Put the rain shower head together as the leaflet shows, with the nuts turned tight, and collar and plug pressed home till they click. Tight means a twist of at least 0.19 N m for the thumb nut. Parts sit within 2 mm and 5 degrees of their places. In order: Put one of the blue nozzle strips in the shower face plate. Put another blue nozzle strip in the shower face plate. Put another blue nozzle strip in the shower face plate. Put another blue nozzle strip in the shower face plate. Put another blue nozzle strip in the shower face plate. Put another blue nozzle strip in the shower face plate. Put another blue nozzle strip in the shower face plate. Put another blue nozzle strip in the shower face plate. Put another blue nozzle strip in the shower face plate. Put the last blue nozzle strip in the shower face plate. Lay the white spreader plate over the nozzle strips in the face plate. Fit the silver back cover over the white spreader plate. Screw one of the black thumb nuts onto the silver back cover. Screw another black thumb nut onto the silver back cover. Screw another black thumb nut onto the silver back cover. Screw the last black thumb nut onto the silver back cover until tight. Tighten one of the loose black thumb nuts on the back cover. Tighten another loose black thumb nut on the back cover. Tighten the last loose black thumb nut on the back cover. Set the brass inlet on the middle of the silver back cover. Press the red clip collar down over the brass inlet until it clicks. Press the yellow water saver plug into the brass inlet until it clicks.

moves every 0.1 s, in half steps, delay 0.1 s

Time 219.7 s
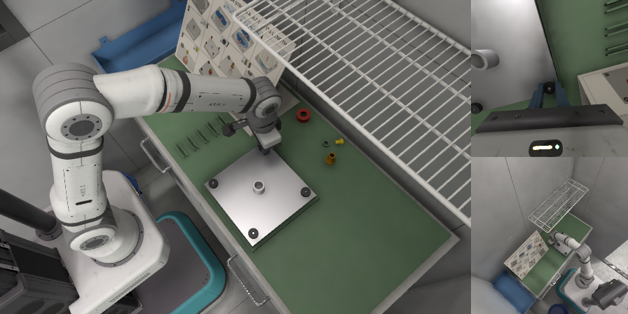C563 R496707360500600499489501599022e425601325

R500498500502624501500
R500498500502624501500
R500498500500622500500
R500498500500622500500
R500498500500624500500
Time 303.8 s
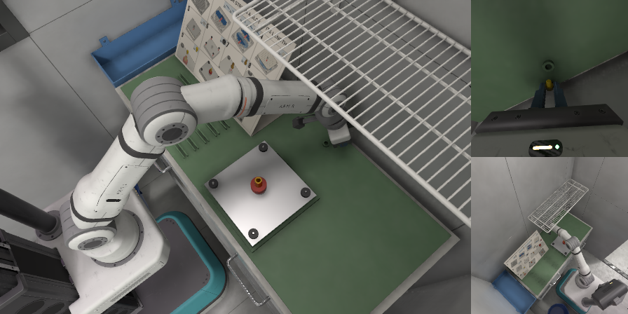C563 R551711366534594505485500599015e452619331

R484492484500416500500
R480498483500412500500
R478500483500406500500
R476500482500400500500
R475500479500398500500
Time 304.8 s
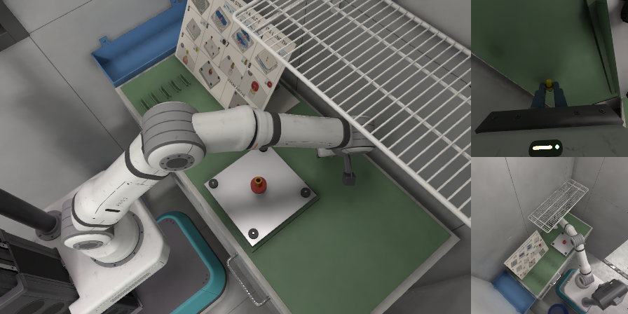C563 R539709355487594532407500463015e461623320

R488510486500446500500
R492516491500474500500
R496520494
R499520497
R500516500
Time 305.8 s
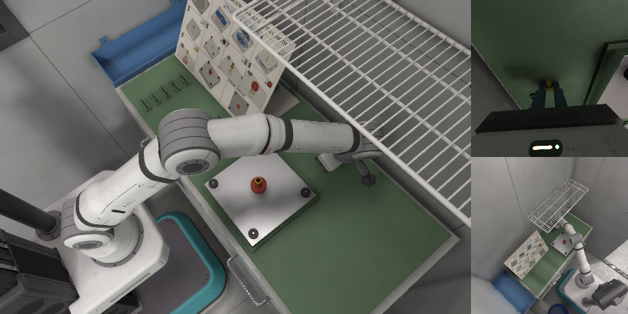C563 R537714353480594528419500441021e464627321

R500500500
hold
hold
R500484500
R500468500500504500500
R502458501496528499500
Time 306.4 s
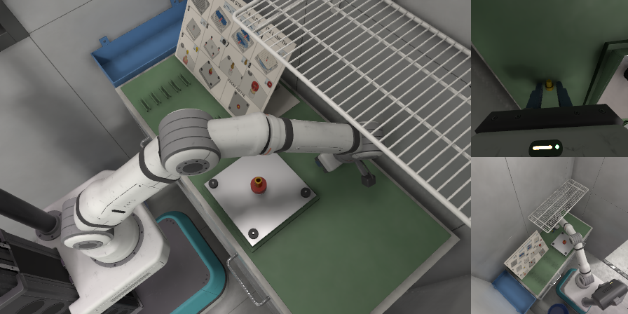C563 R537712353480594528419500442027e463626321

R504462501494556498500
R506476502492582498500
R509490499490598499500
R507496498487606500500
R505498497487608502500
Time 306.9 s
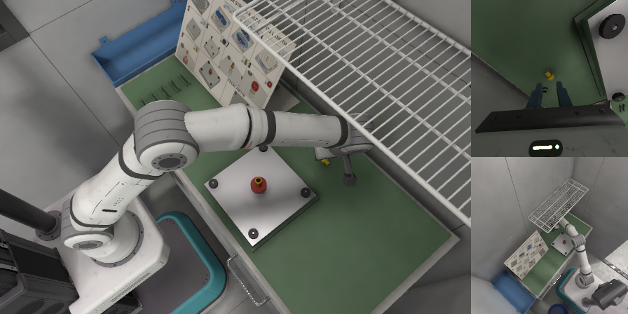C563 R538706353500596527400499503027e453616320

R503496497488608505500
R504498493489608507500
R502498494493610510500
R501498496494610511500
R499498496494608511500
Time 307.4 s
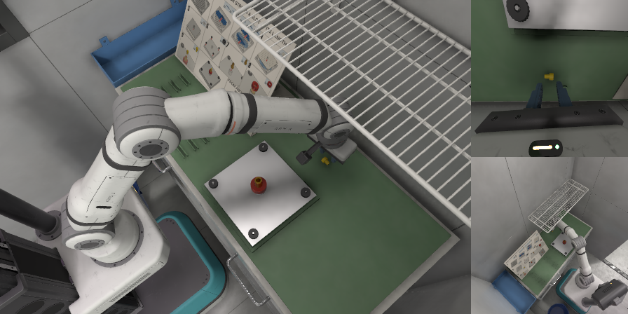C563 R539705352513599508456499590027e449614324

R497498497496608511500
R497498497500610513500
R496498499502610513500
R496498499505606512500
R496498501505598510500
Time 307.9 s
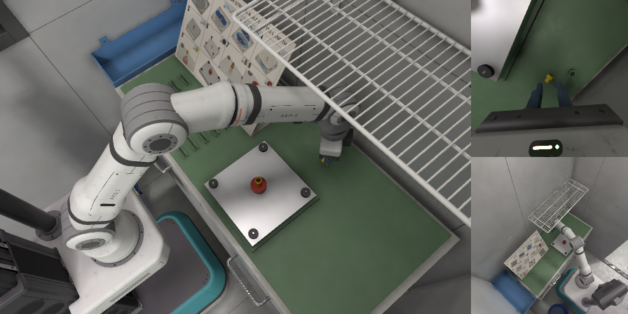C563 R539705351505600498543500590027e453617326

R497498501506576508500
R500498500504550506500
R500500500501526503500
hold
hold
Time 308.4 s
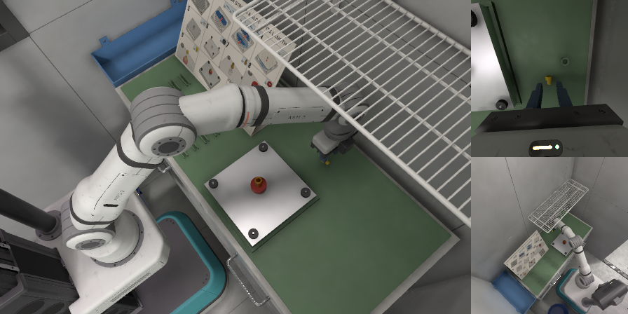C563 R538705351500600500581500558027e454619326

hold
R494514504
R491528508
R491536510
R491536508
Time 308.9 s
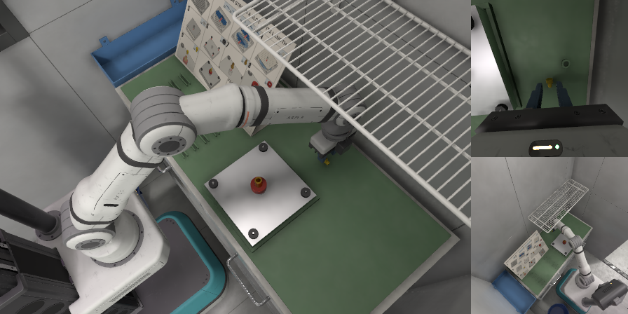C563 R537709352500600500581500558027e455619327

R494532504
R497526501
R501514498
hold
R500500500
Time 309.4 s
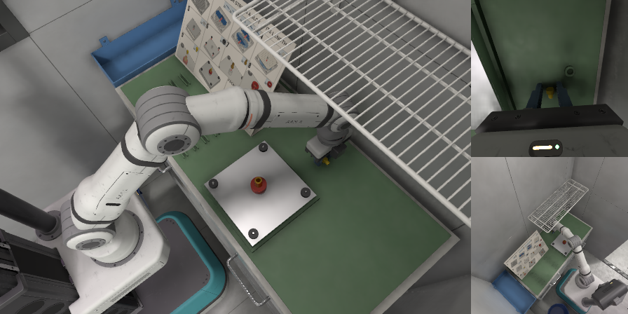C563 R536715353500600500581500558027e456620328

R500500500500500500473
hold
hold
hold
hold
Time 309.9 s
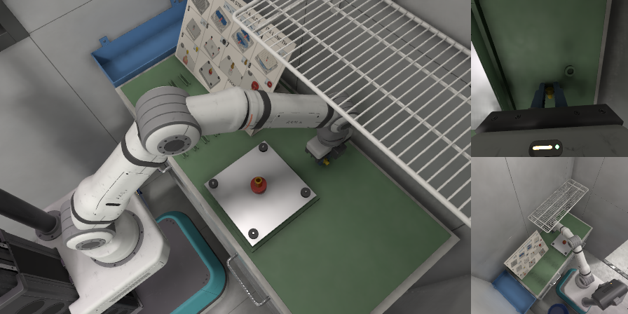C563 R536715353500600500581500558015e456620328

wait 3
R500482500
R496462499504502501500
R479442493516504509500
R463432484530508518500
R447428477541512528500
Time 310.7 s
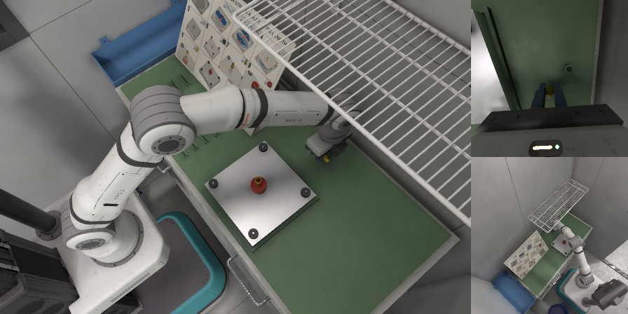C563 R534707352496600507582500557015e452616323

R435428475550514533500
R431432474556514535500
R431436472559514533500
R434452470559514532500
R434468470560514530500
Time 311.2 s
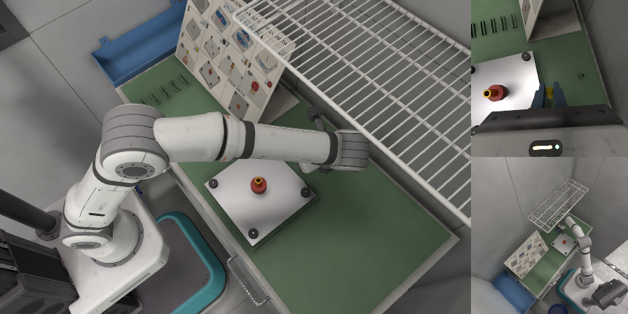C563 R517689346474581553589499546015e446609308

R434480468560514528500
R435484467561514526500
R437486467562514524500
R440486466562512524500
R443486467558512521500
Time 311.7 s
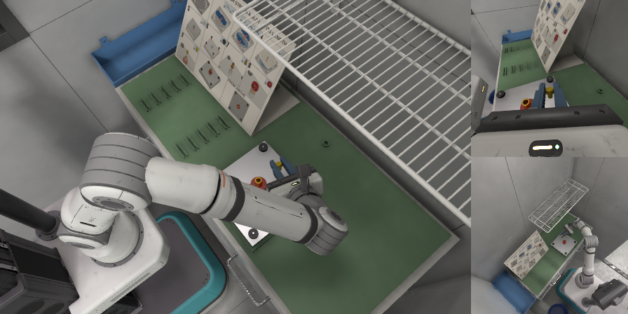C563 R500684337469534589594499533015e445610296

R451488470553512517500
R467500479534506511500
R484512491515502505500
R494512498
hold
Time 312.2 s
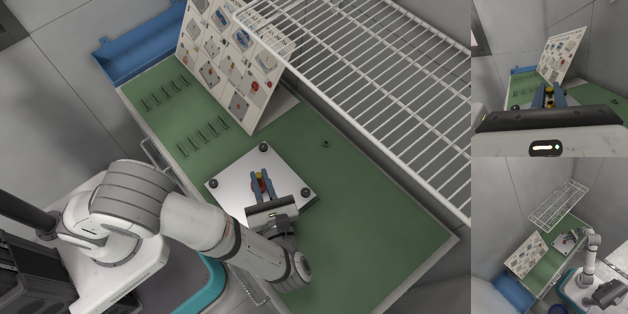C563 R491684332474500596596500526015e449614291

hold
hold
R501508498
R501514498
R502514501
R499510504
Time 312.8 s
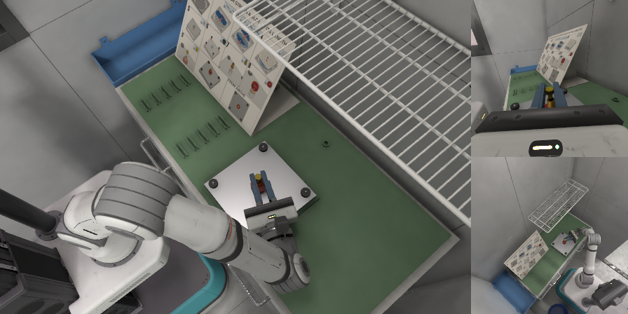C563 R491686332474500596596500526015e450615290

R499510504
R499510502
R500506500
hold
hold
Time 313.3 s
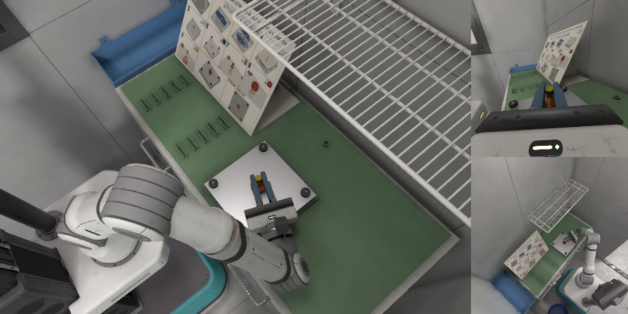C563 R491688332474500596596500526015e451616290

R501506498
R501512498
R500514500
R500514500
hold
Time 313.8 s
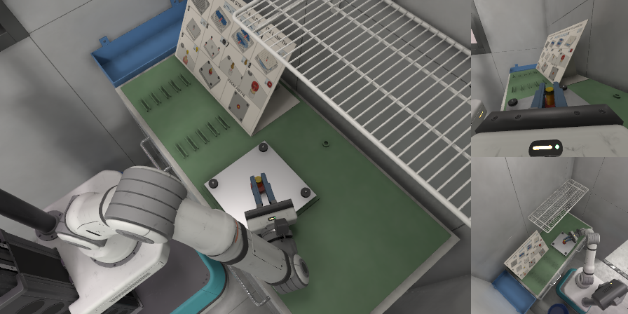C563 R491690332474499596596499526015e453617290

hold
hold
R500508500
R500504500
R500500500
R500496500
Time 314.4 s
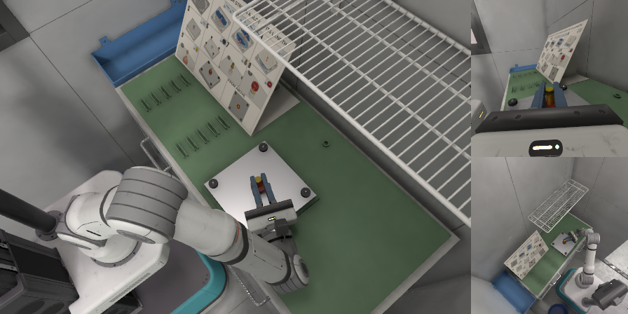C563 R491690332474500596596500526015e453617290

hold
hold
R498498499
R498500499500500500515
hold
R500502500
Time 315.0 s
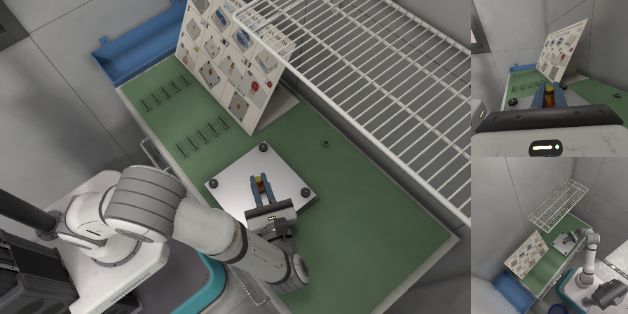C563 R491690332474500596596500526022e452616290

hold
hold
hold
R500488500
R501476496
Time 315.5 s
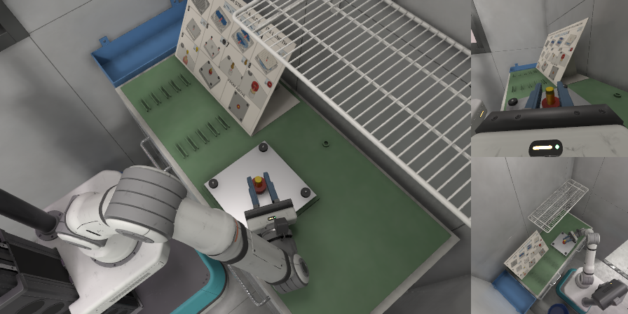C563 R491690332474500596596500526030e452616290

R504462480
R510454461
R515456446
R517468440
R514478450502500501500
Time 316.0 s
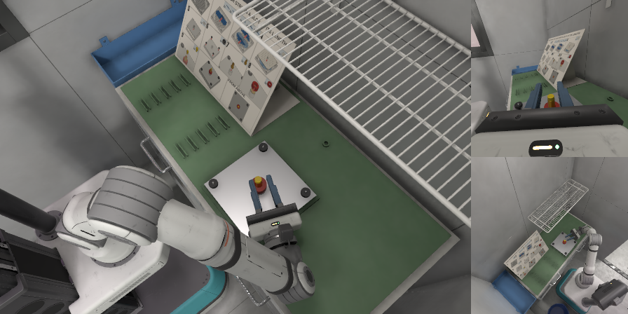C563 R493680323474501596596500526030e448614286

R508486469
R504494487
hold
R500500500
hold
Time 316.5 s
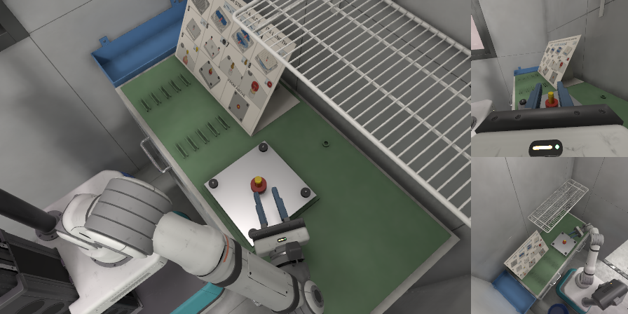C563 R495677317474500596596500526030e448614284

hold
hold
hold
hold
hold
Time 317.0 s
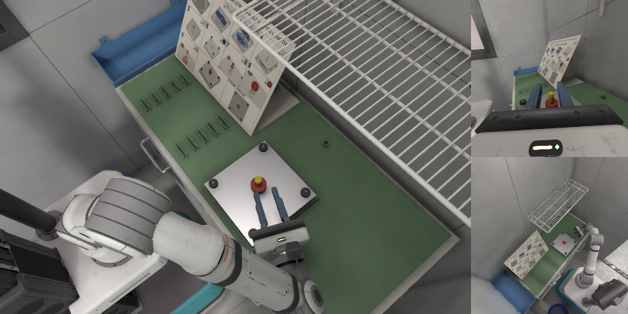C563 R495677318474500596596500526030e448614285

hold
hold
hold
hold
hold
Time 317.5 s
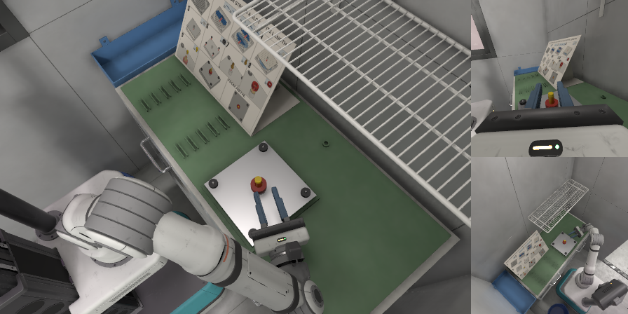C563 R495677318474500596596500526030e448614285

done
